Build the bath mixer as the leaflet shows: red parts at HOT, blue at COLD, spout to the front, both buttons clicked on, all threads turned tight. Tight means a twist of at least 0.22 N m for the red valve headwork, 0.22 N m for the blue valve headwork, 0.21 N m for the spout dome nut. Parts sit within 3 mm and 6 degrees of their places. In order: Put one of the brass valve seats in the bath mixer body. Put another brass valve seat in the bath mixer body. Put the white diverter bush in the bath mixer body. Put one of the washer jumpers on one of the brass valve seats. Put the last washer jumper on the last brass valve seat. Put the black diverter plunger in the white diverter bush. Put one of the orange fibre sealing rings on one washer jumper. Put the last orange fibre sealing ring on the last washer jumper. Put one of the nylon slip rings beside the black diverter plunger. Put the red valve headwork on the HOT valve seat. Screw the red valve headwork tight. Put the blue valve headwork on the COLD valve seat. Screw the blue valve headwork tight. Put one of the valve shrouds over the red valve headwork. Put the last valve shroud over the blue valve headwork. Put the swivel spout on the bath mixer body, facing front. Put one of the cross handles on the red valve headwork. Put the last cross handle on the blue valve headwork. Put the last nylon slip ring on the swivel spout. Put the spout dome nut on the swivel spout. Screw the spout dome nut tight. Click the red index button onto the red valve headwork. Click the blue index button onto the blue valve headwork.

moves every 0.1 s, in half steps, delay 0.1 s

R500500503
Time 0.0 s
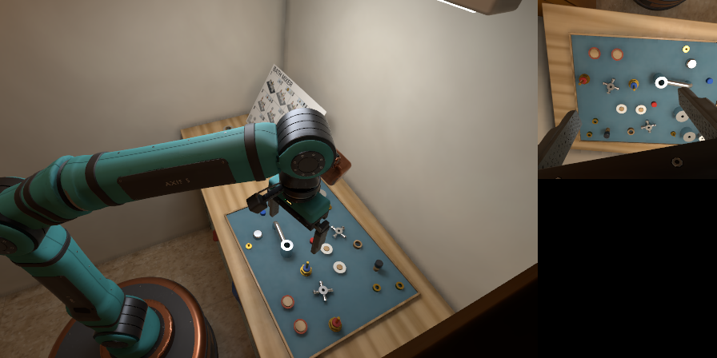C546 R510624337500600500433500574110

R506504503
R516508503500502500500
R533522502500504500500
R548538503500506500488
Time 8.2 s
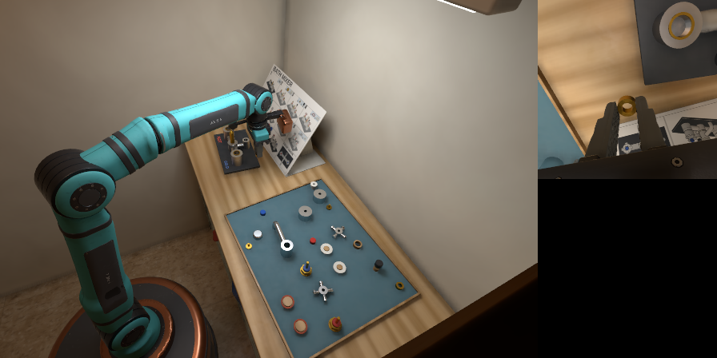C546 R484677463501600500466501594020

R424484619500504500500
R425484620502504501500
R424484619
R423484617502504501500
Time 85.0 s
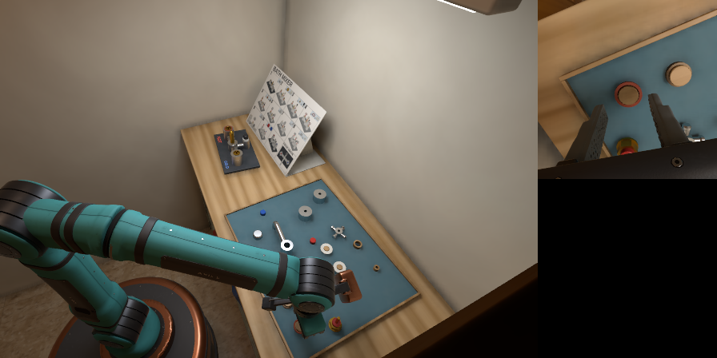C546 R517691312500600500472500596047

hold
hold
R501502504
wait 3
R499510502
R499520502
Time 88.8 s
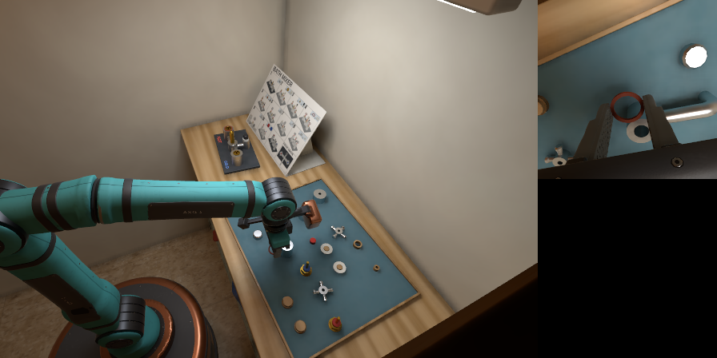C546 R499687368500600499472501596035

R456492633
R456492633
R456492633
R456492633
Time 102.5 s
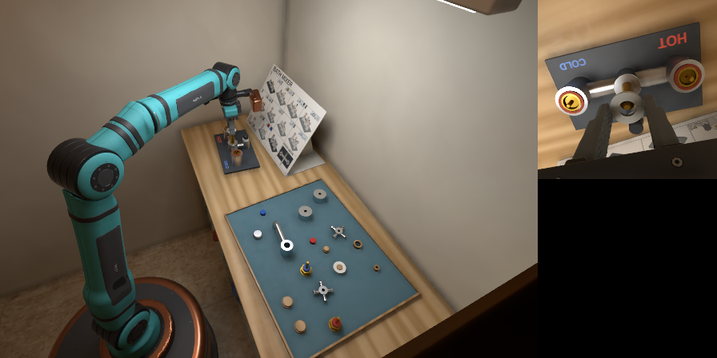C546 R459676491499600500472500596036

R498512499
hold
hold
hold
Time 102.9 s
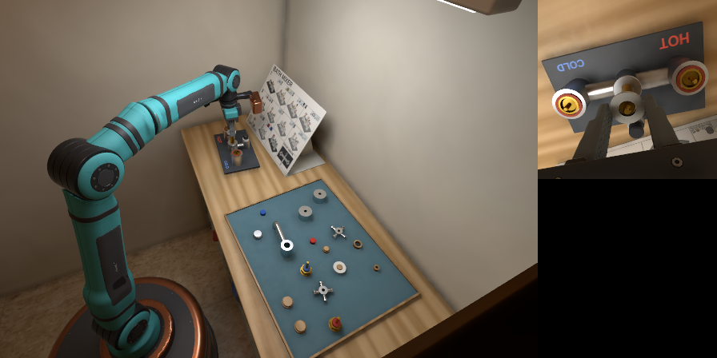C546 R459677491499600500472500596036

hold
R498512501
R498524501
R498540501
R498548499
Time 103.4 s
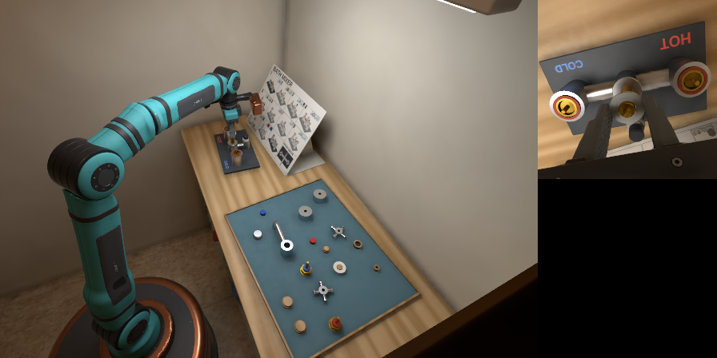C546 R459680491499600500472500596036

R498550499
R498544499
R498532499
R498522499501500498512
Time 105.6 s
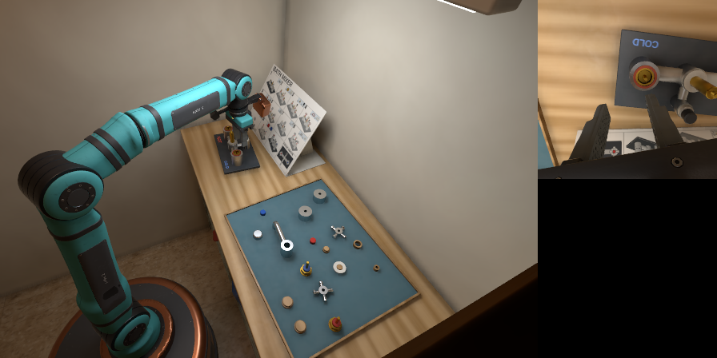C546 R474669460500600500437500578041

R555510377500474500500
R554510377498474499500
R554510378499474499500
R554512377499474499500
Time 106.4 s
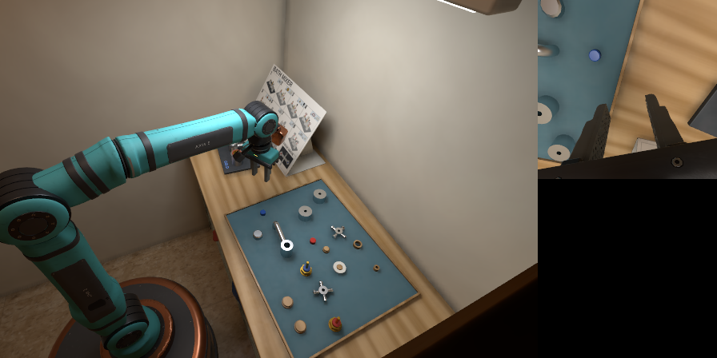C546 R493673418500600501416499555041

R555512379497476499500
R555512378497474499500
R554510379498474501500
R555510378500474500500
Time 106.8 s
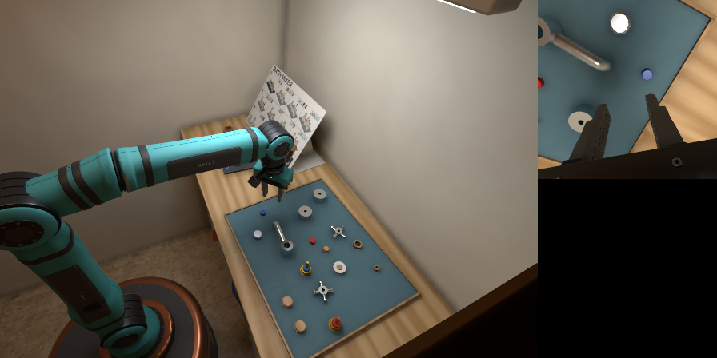C546 R503675397500600501409499541041

R555510379499474498500
R556510378497474499500
R556510378497474499500
R556512378498474501500
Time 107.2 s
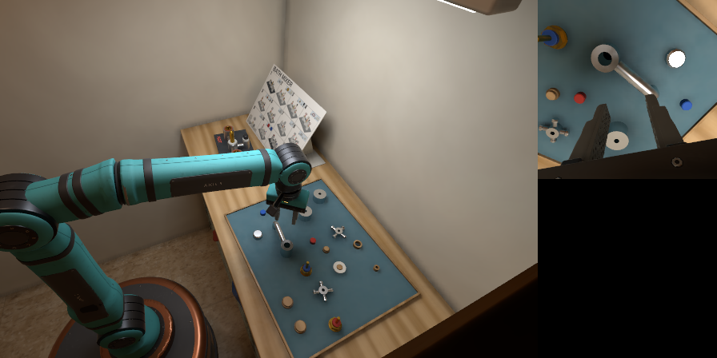C546 R512676375500600501404499526041

R556512379498474499500
R556512378498476498500
R557512380498476498500
R557510378498474500500
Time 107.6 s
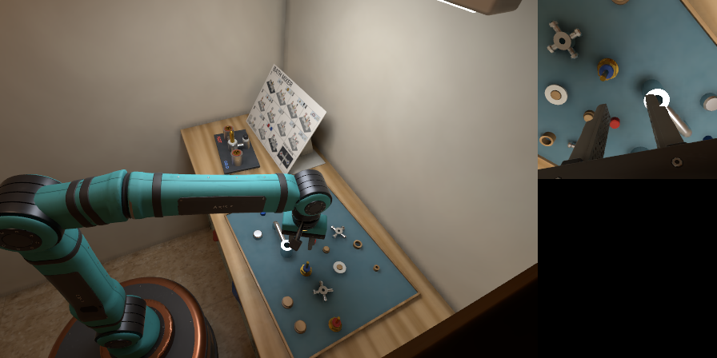C546 R522678354500600501401500511041

R559510379498474500500
R558512378498474500500
R557510380498474498500
R553510389498474500500
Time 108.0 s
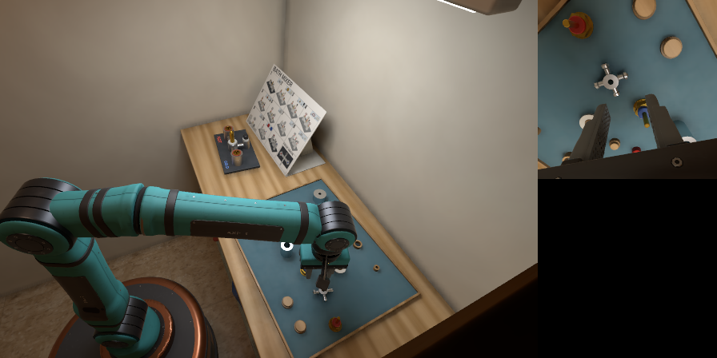C546 R532680333499600501400500495041

R549510398498476500500
R542512415498480500500
R533512434498484500500
R521514457
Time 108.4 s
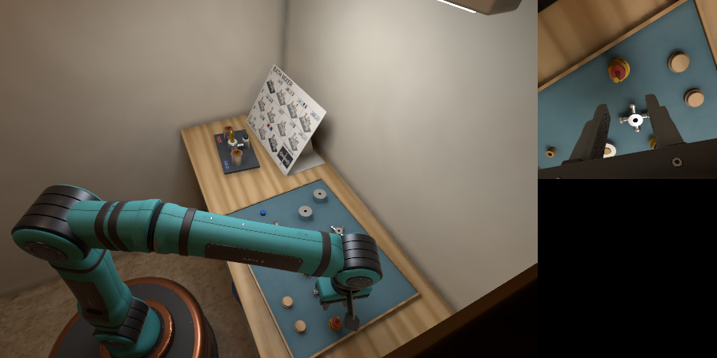C546 R539681317499600500402500482041

R512514478
R504510491
hold
hold
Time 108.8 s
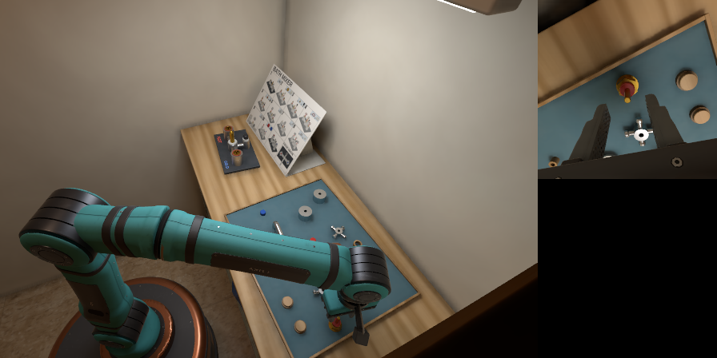C546 R541683314499600500402499481041

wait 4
R501500504
hold
hold
hold
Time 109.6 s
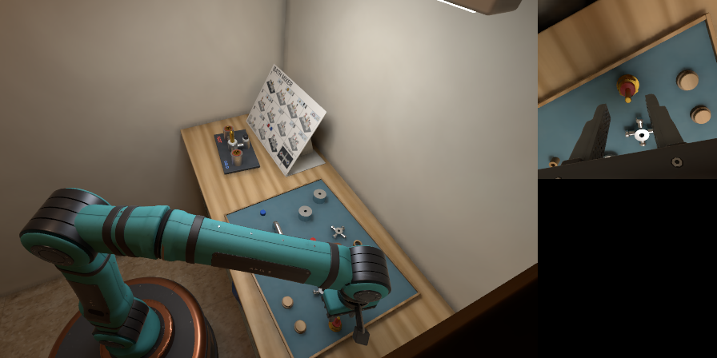C546 R541683314499600500402499481041

hold
R498512502
R496524501500502500500
R496542501500504500500
R498554502500506498500
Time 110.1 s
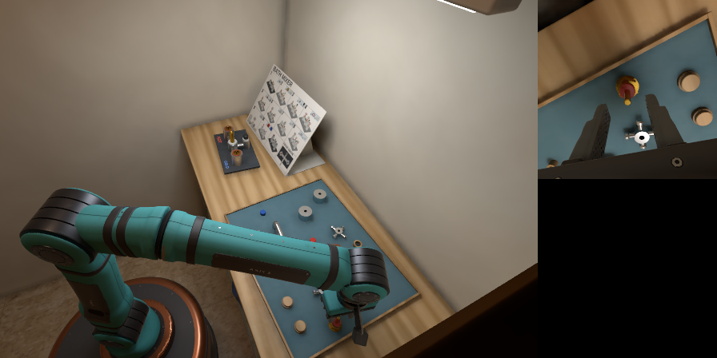C546 R540687314499600500402499482041

R500558502
R500554502
R500544502500500500500
R500536502
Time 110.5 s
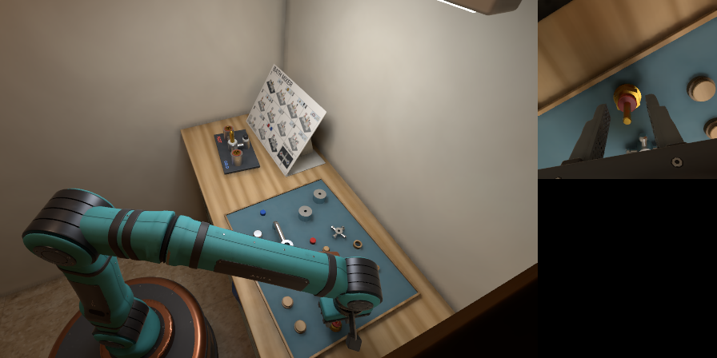C546 R541696314500600500401500484041

R498524502
R500516500
hold
hold
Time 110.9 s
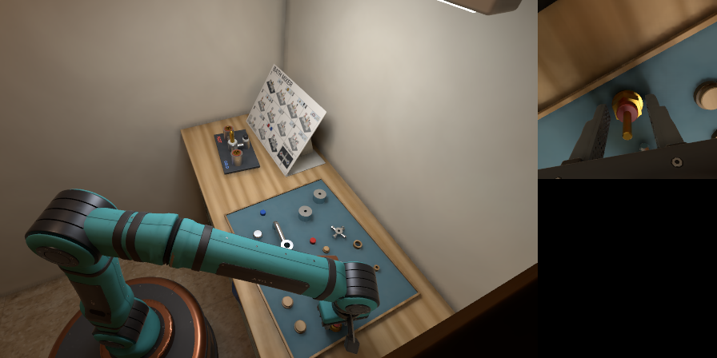C546 R541699314500600500401500483041

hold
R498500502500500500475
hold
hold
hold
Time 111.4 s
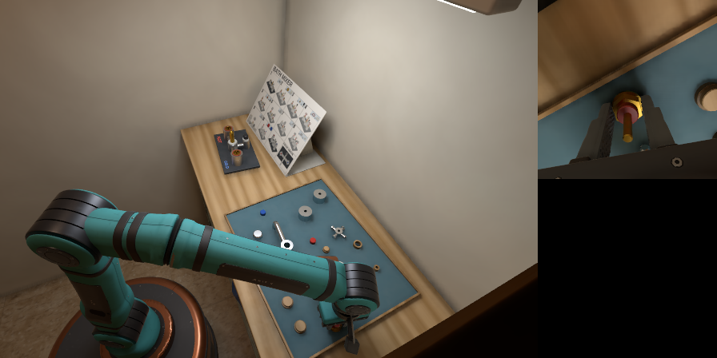C546 R541699314500600500401500483027

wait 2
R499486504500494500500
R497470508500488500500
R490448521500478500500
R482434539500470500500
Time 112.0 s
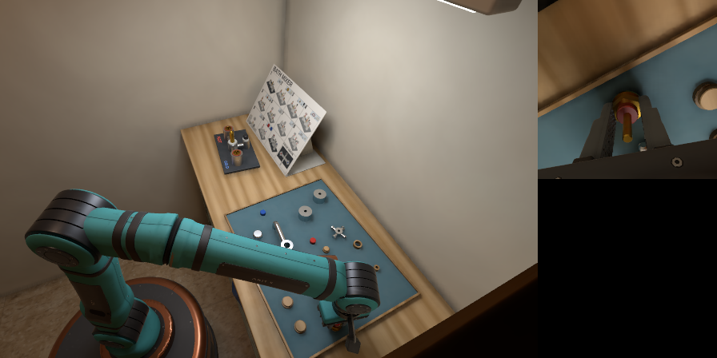C546 R540697315500600500402500479027

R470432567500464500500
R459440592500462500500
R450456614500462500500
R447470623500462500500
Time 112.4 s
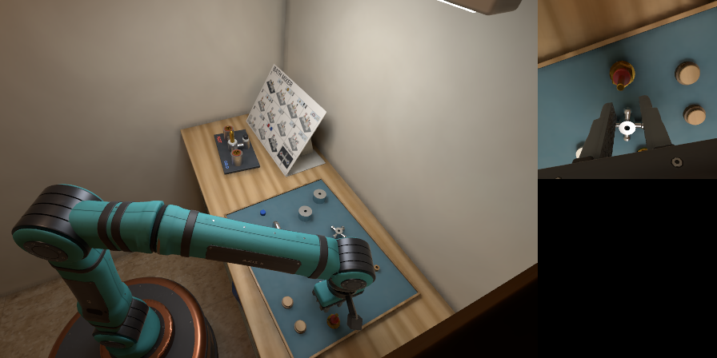C546 R535685326500600500409500459016

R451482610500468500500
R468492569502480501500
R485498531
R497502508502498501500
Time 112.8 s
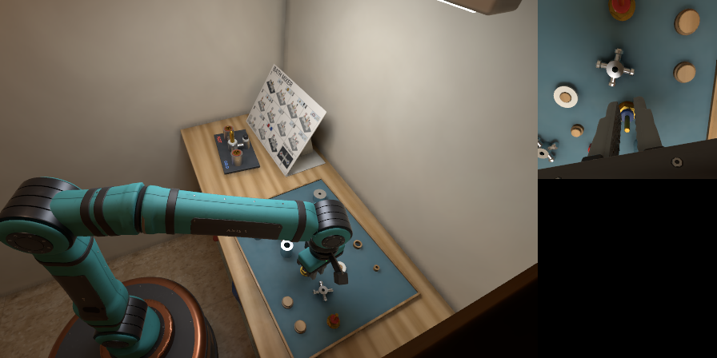C546 R528682342500600500417500444016

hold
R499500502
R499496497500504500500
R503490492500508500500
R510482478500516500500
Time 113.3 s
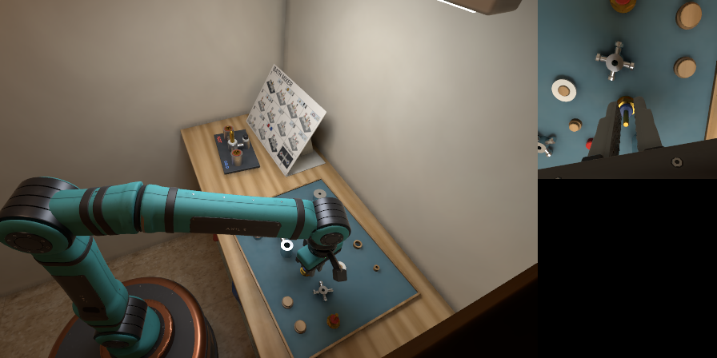C546 R528682342500600500417500445016

R518480462500526500504
R527480441498534499500
R532482426498536499514
R535484421498536499500
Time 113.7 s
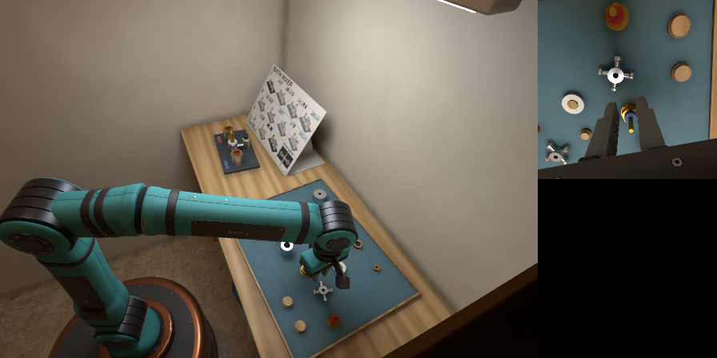C546 R531678335500600500409500458029

R535488424500536500510
R530494434500532500500
R525498447498526499505
R516502463498516500500
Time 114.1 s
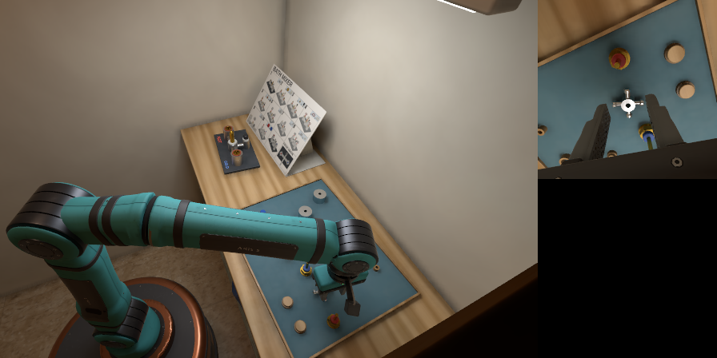C546 R537676322500600500403500478046

R509506477
R504508489
hold
hold
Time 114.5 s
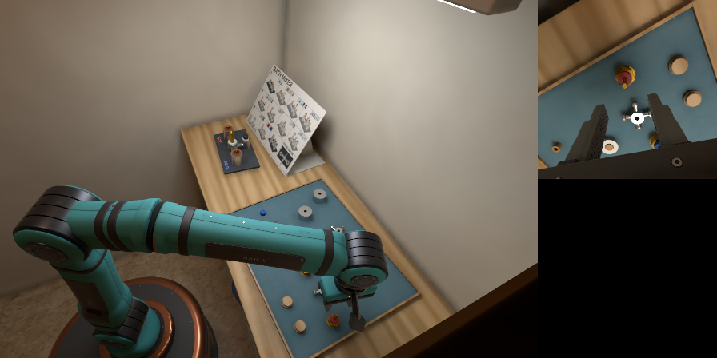C546 R539677318500600500401500483046

hold
R500502502500500500494
R501512496500496500500
R504526489500492500500
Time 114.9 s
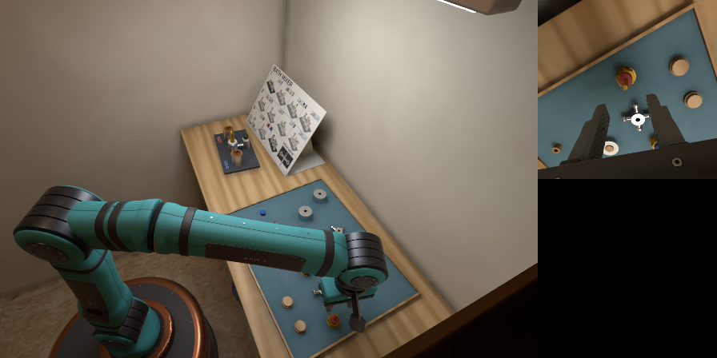C546 R539678318500600500402500482040

R504552489500486500500
R501570494500484500500
R500580500
R498576500
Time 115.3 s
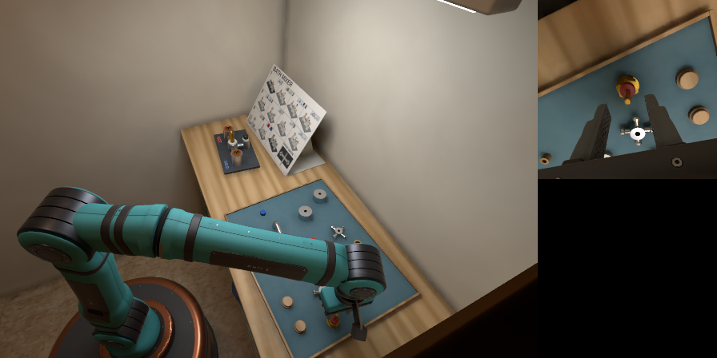C546 R540688316500600500403500474040

R500564500500498500500
R498552499
R499538502
R499524502
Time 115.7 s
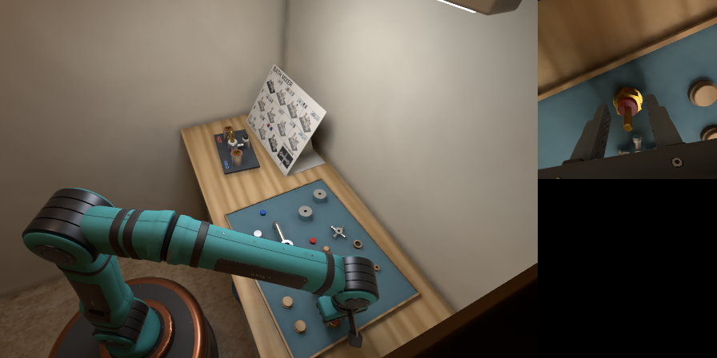C546 R540698316500600500404500473040

R499512502
hold
hold
R498500501500500500476
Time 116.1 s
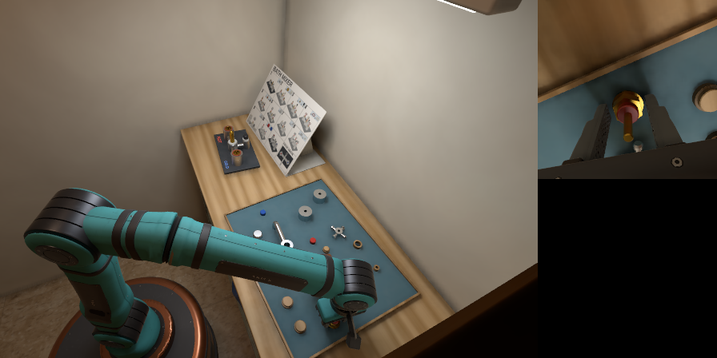C546 R540699316500600500404500473040

hold
hold
R499500502
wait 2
R499486502498494499500
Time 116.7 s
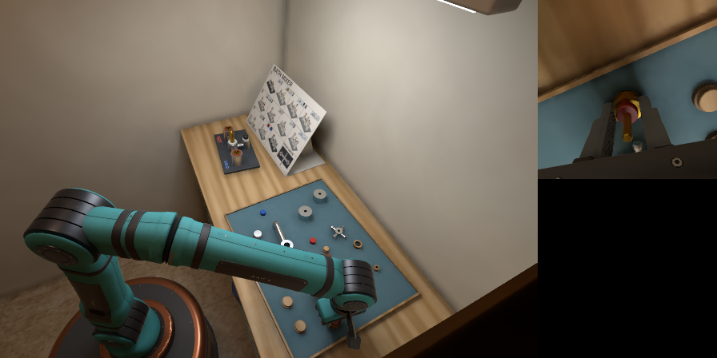C546 R540699316500600500404500473027

R498470506498488499500
R492448521500480500500
R484434539500472500500
R471432568500466500500
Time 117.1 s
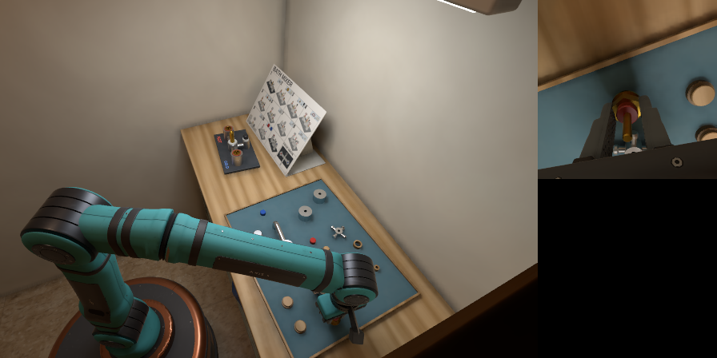C546 R539692319500600500407500464027

R459440594500464500500
R450456611500464500500
R447470619500464500500
R444478622502464501500
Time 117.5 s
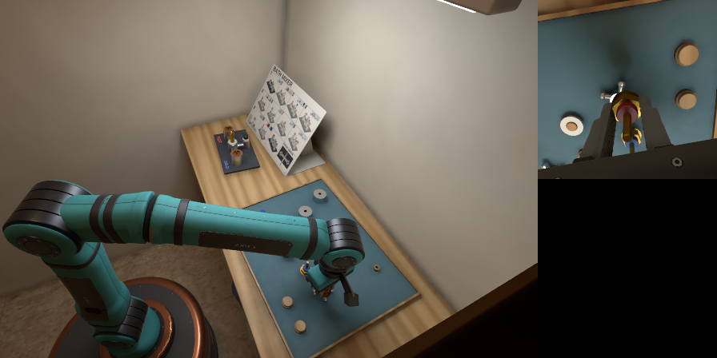C546 R531683336500600499417500444027

R443486625502464501500
R444488625502464501500
R444490626502464501500
R445490626501464501500
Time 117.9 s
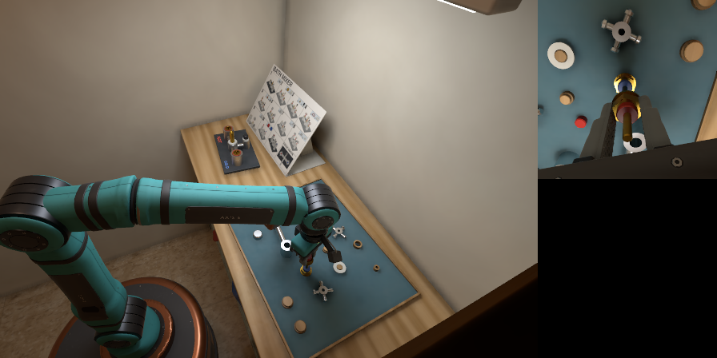C546 R522681357500600499431499428027

R444492626501464501500
R444492628500464500500
R444490627500464500500
R444488626501464502500
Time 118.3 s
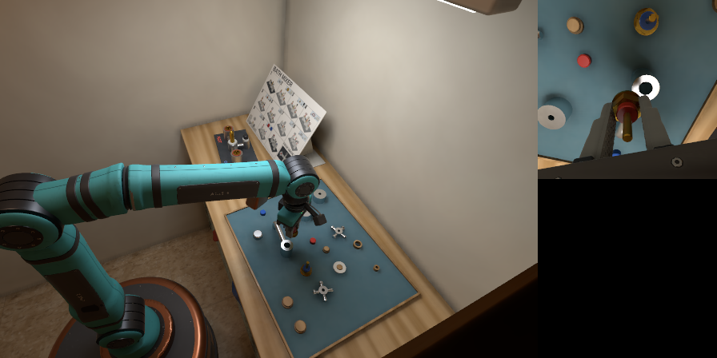C546 R512679379500600499448499415027

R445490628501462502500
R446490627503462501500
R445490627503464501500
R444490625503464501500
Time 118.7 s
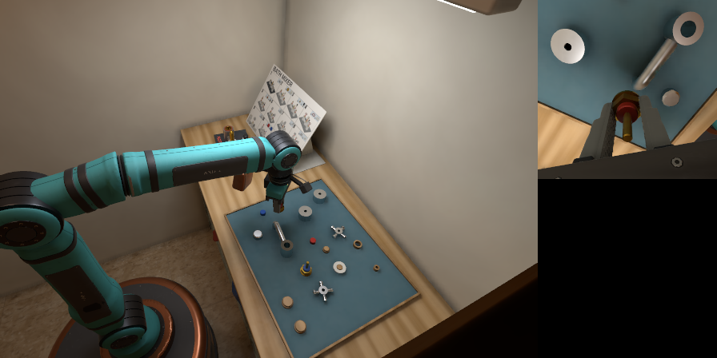C546 R503677400500600499468499405027

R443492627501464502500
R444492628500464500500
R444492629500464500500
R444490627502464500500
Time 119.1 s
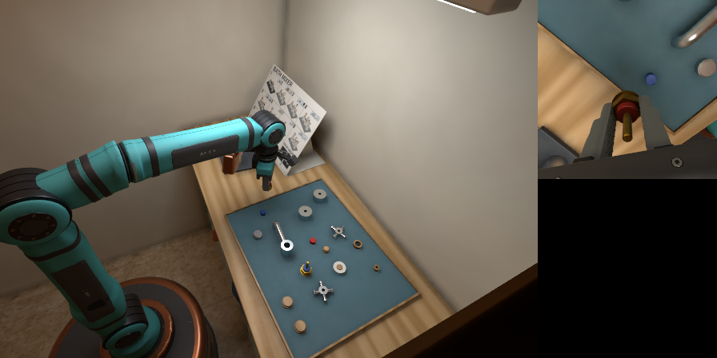C546 R493675421500600499489499401027

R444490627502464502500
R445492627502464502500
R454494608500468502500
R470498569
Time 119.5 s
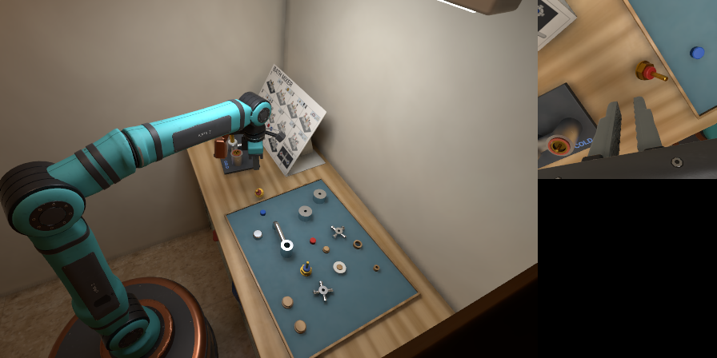C546 R484674442500600499510499401016

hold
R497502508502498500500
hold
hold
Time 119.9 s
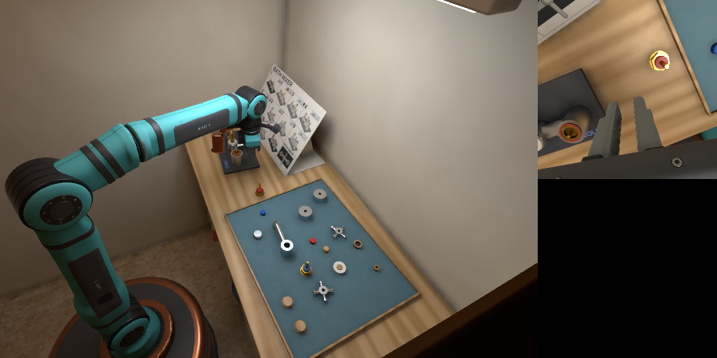C546 R483673446500600499514499401016

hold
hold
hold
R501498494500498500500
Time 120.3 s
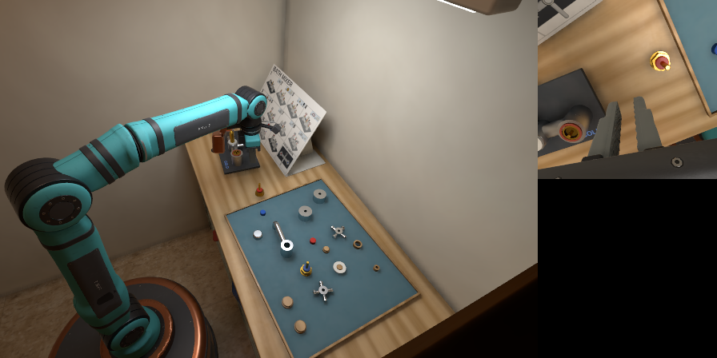C546 R483673446500600500514500401016

R504498484500496500500
R511510467500492500500
R517526456500488500505
R521542447500486500500
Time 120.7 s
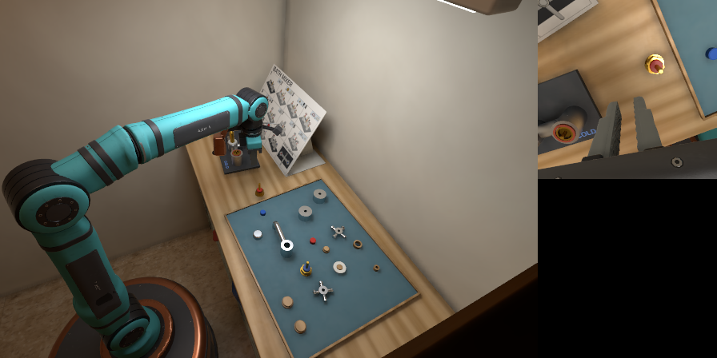C546 R485675441500600500518500402021

R521548445500486498514
R517546450500488498500
R513540462499492498505
R508530475498496500500
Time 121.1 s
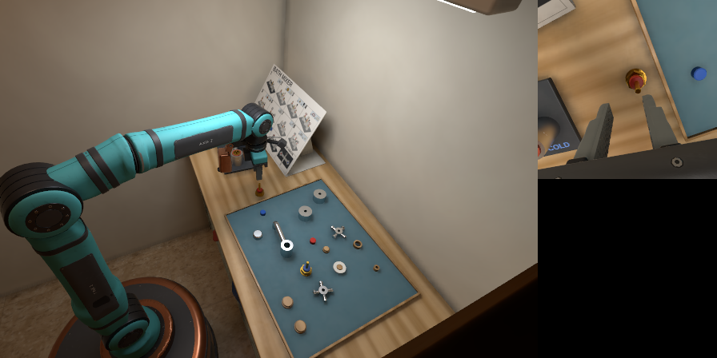C546 R488682432500600500526500403040

R506522487
R502512494
R500506500
hold
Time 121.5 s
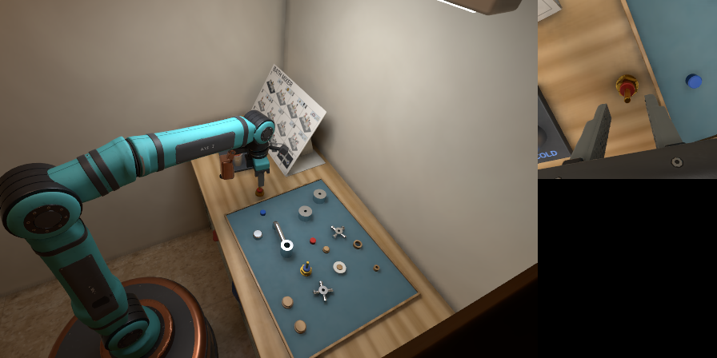C546 R489685431500600500526500403040

hold
R498512501
R498524501500498500500
R498542501500496500500
R499554502
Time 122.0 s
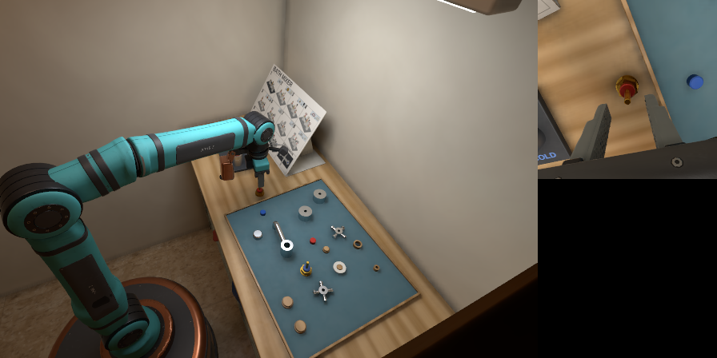C546 R489687431500600500527499404040

R498558501
R499554502
R498546499
R500538500
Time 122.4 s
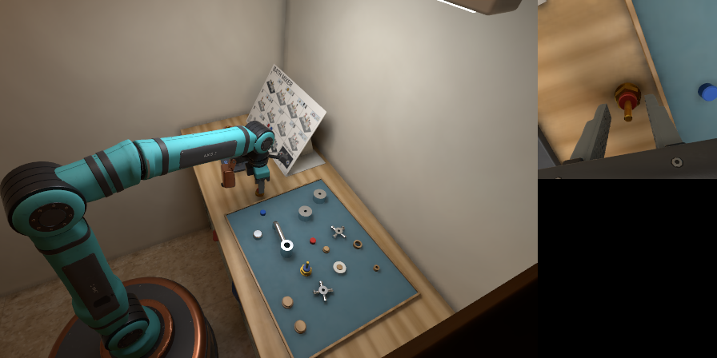C546 R489697431500600500528500404040

R498528499
R499518502
hold
hold
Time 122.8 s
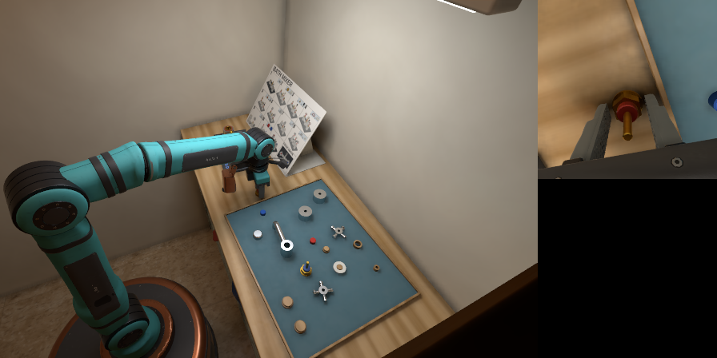C546 R489701431500600500528500404040

R498502501500498500476
hold
hold
hold
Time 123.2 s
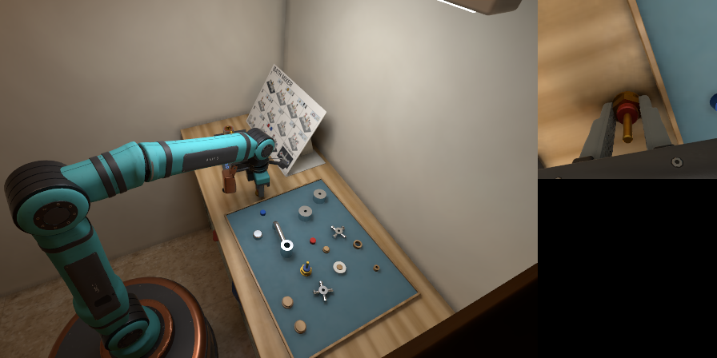C546 R489702431500600500529500404027

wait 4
R498502499
hold
hold
R496490505500498500500
R492478514500494500500
R483464535500490500500
R474454557500486500500
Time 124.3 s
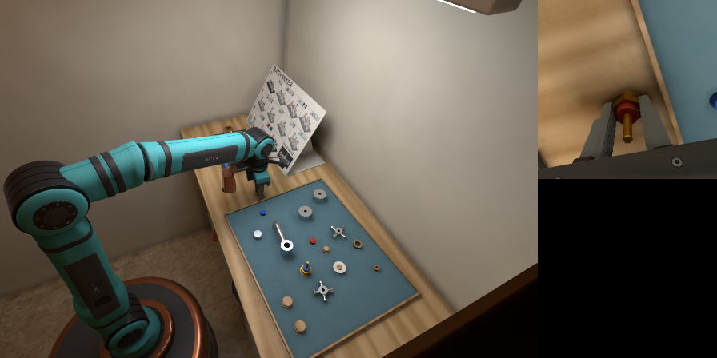C546 R488699432500600500531500405027

R465448581500482500500
R457444597500480500500
R452444608502480501500
R451444612502480501500
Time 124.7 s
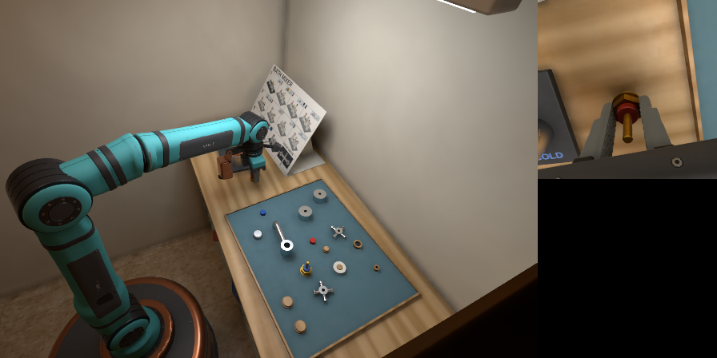C546 R482690446500600499540499408027

R449444611502480501500
R451446612500480500500
R450444611500480500500
R449446614500480500500
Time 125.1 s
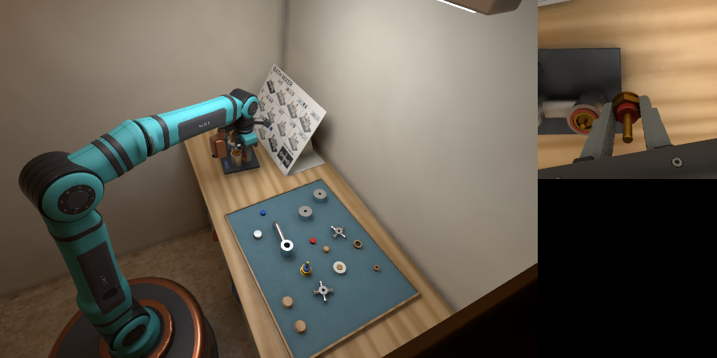C546 R474680465500600499551499414027

R449446614502480501500
R450446613502480501500
R448448613502480501500
R448454613501480498500
